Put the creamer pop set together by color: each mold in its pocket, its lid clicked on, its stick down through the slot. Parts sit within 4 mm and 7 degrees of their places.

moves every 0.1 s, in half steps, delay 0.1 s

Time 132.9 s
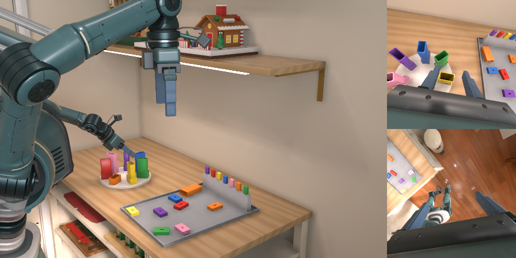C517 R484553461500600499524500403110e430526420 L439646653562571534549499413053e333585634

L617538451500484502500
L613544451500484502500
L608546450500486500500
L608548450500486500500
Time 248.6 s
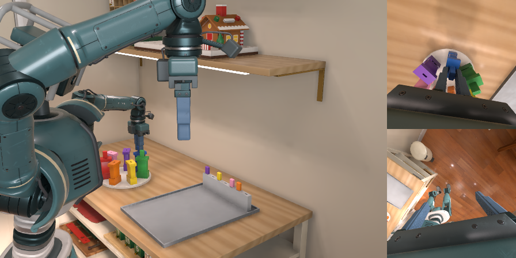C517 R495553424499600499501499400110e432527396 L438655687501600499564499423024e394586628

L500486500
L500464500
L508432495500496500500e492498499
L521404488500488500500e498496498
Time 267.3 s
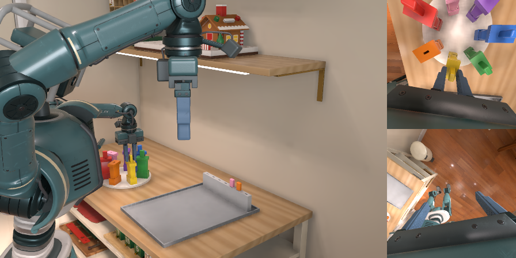C517 R495553424499600500501500400110e433527396 L432655656501600499589499546024e368591617

L502486500
L502462500
L512430495
L529404486e513488509
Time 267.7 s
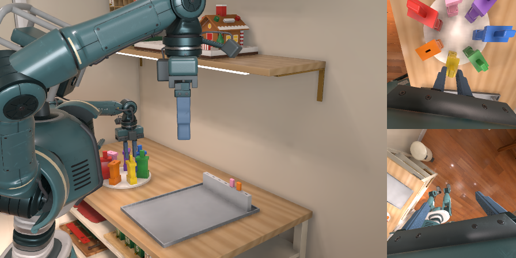C517 R495553424499600499501499400110e433527396 L433648655501600500589499546024e368590618

L560408473500498500500e536492523
L595440457500496500500e563496535
L618474447500496500500e583498540
L626496442500496500500e595498539
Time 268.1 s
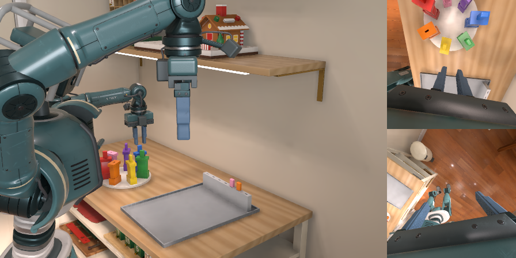C517 R495553424499600499501499400110e433527396 L447634649501600500588499548024e375588621

L626506442500496500500e603498532
L626514442500496500500
L624518442500496500500
L624522444500496498500
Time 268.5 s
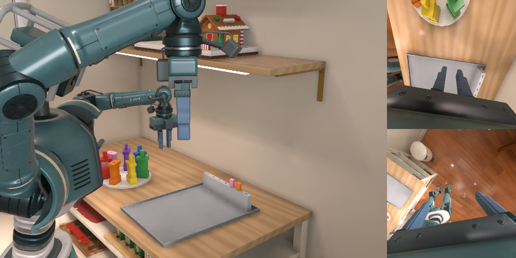C517 R495553424499600499501499400110e433527396 L474635637500600500587500550024e396588629

L622524445500496498500
L622526443
L622528443500498498500
L620530445500496498500e618506473
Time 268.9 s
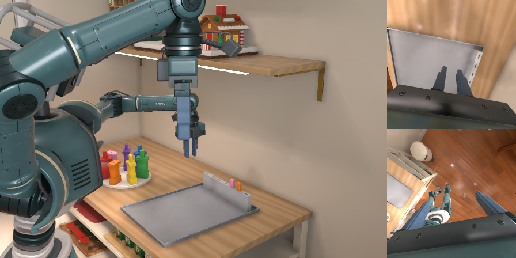C517 R495553424500600499501499400110e432527396 L499640625500600500585500552024e421589629

L620532445e619508459
L620534445500496498500e618508449
L616540447
L612540449502498498500
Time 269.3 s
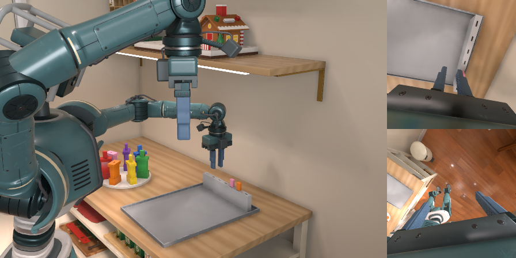C517 R495553424499600499501499400110e433527396 L525647613501600499584500555024e447591621

L591538457502498500500
L562532473
L533520489500498498500
L512510497
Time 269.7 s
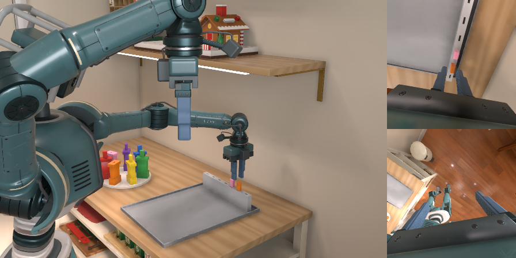C517 R495553424499600499501499400110e433527396 L542655605500600500583500556024e467595605

hold
hold
hold
L500510502
L500520502
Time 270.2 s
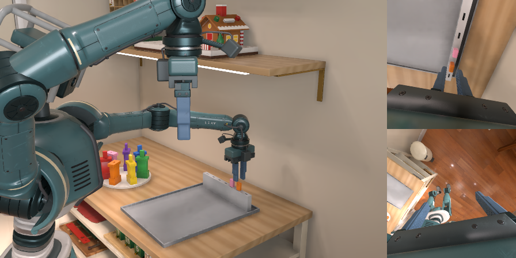C517 R495553424499600500501500400110e433527396 L543655605501600500583499556024e467595605

L500532500
L500538500
L500534500
L500522500
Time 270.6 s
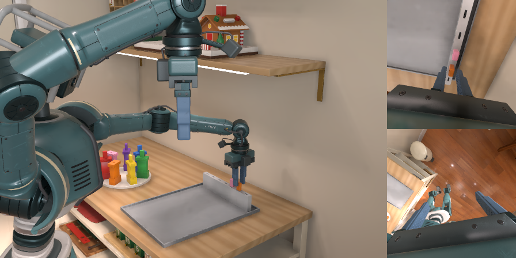C517 R495553424499600500501500400110e433527396 L543662605501600500583499556024e468598604

L500510500
hold
hold
L500500500500500500476
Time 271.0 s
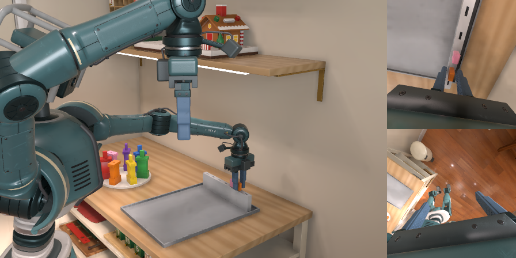C517 R495553424499600500501500400110e433527396 L543664605501600500583499556024e468599603

hold
hold
hold
hold
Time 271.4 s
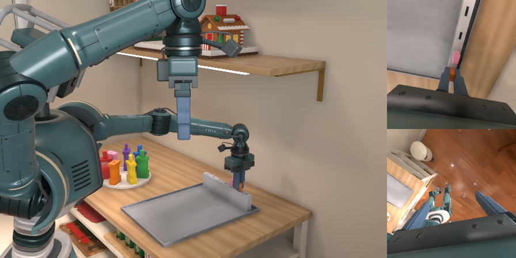C517 R495553424499600500501500400110e433527396 L543664605501600500583499556011e468599603

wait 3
L500496500
L500476500
L502448500
L502412500
L494392502500502502500
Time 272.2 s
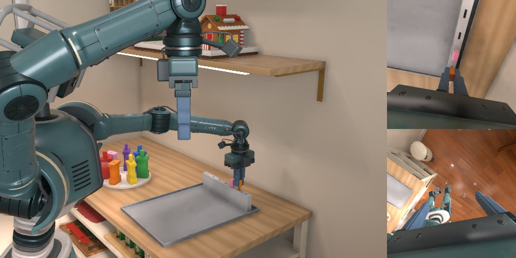C517 R495553424499600499501499400110e433527396 L543657605501600500583499556011e467594605

L457408517500510502500
L416442532500518500500
L389470547500524500500
L381482547500526500500
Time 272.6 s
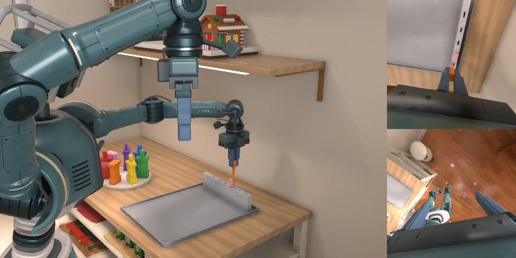C517 R495553424499600500501500400110e433527396 L534641609501600500586499551011e459589613

L379488547500528502500
L379490547498528502500
L377492548498528502500
L377494548500528502500
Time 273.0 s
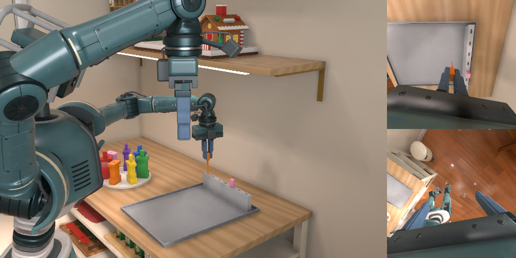C517 R495553424499600500501500400110e433527396 L510638618502600500594498533011e434589626

L377494548500528502500
L379494547498526502500
L379496547498526502500
L379496547500528500500
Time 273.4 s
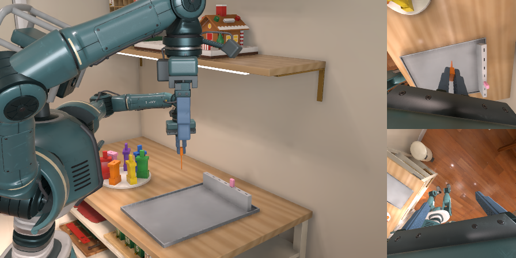C517 R495553424499600500501500400110e433527396 L481636629501600500599499511011e403588629

Re500498500 L379496547500528500500e386502479
L379496547500528502500e392504472
L379498545500528502500e399508462
L379500547500528502500e402504457
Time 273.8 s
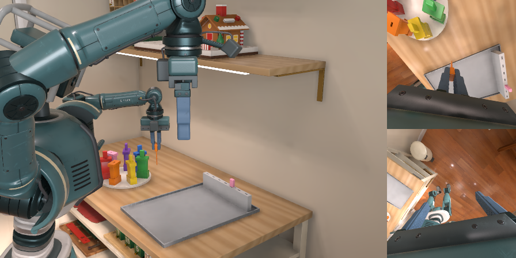C517 R495553424499600500501500400110e433527396 L455636639501600500600499491011e379589623

L379500547500528500500e410502453
L379500547500526500500e420504450
L383502545500526500500e434508453
L393504542500524502500
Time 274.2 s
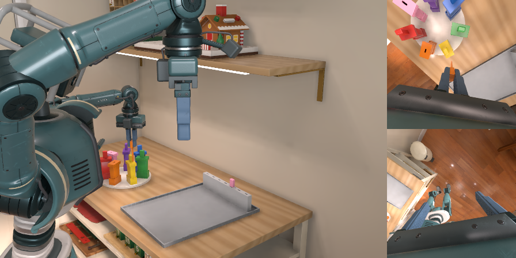C517 R495553424499600500501500400110e433527396 L433636648502600500597498474011e365590616

L420508532500520502500
L449510520500512500500
L477506510500506500500
L492502503
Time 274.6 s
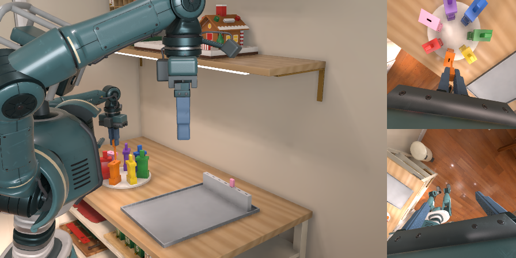C517 R495553424499600499501499400110e432527396 L416638655501600499592498461011e357590609

hold
hold
hold
hold
L500504500
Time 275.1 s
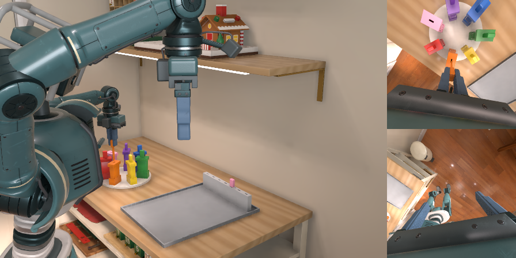C517 R495553424499600500501500400110e432527396 L415638655501600499592499460011e356590608

L500506500
L500508500
L500510502
L500512502
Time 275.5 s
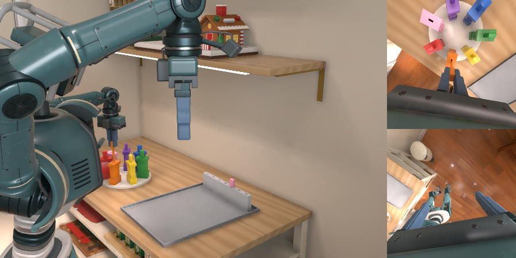C517 R495553424499600500501500400110e432527396 L415640655501600499592499460011e356590608

L500514500
hold
hold
hold
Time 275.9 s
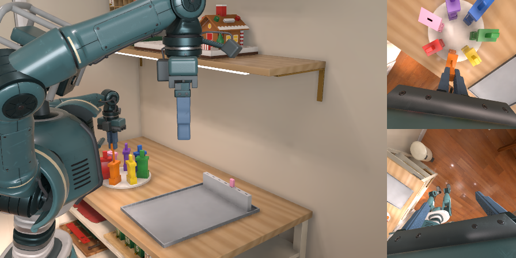C517 R495553424499600500501500400110e432527396 L415642655501600499592499460011e356590608

L500514500e500508500
L500532500e500512500
Re500500500 L500550502e500518500
L498558500e500514498
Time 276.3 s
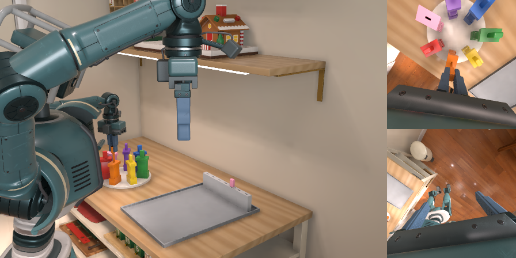C517 R495553424499600500501500400110e433527396 L415648655501600499592499460011e356593608

L500550500e500514498
L498534500
L500516500
hold
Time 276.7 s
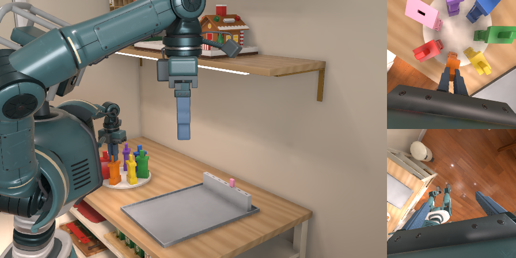C517 R495553424499600499501499400110e432527396 L415655655501600499592499460011e356595608

L500500500500500502500
hold
hold
L500500500500500500513
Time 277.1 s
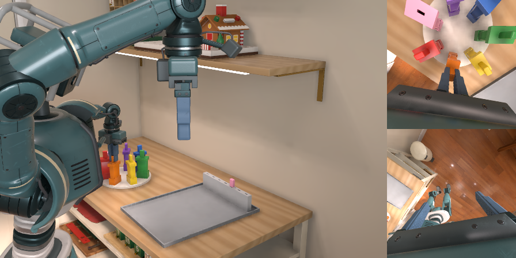C517 R495553424499600500501500400110e432527396 L415655655501600499592499460011e357595608

hold
hold
hold
L500496500
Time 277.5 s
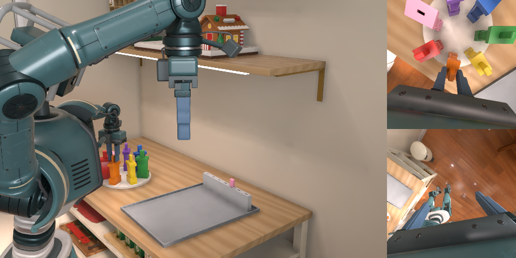C517 R495553424499600500501500400110e432527396 L415655655501600499592499460024e357595608

L500476500
L504450498
L519420492500496500500e507484508
L539404487500490500500e519484519
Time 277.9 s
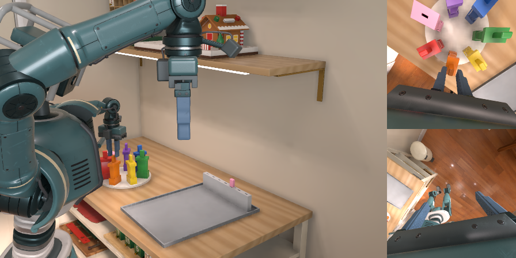C517 R495553424499600499501499400110e432527396 L416646654501600500592499461024e357592609

L574422476500482500500
L606454464500476500500
L623484458500472500500e572494553
L625498458500470500500e582498552
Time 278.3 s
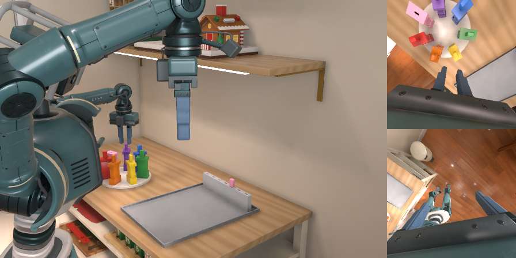C517 R495553424499600499501499400110e432526395 L432634649501600500596499474024e364589614

L625506458500470500500e590498549
L625510456500470500500e598496543
L623516456500470500500e603498536
L623518456500470498500
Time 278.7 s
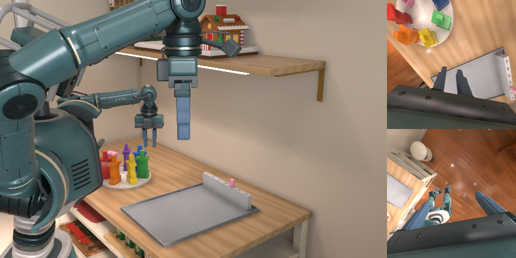C517 R495553424499600500501500400110e432527396 L458635640500600500600500495024e383589625

L623520458500470498500
L623522458500472498500
L623524458502472498500
L621526457502472500500
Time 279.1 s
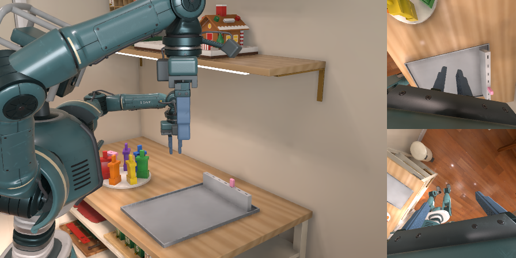C517 R495553424499600499501499400110e433527396 L484639631500600500599500516024e406588630

L621528457500472500500
L619530459500472498500e616504475
L619532459500472498500e616504465
L617536459500472498500e617510453
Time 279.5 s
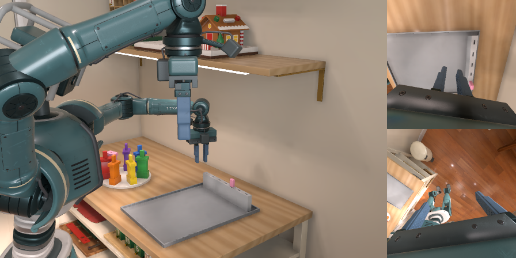C517 R495553424500600499501499400110e432526395 L513646621500600499592500538024e438590625

L613538461502474498500e614516443
L604538466502476498500e602514438
L578532474500482498500
L549522486500488498500
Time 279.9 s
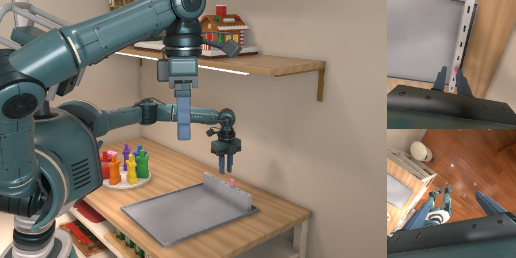C517 R495553424499600500501500400110e433527396 L534654614500600500585500553024e459593612

L522512494
hold
hold
hold
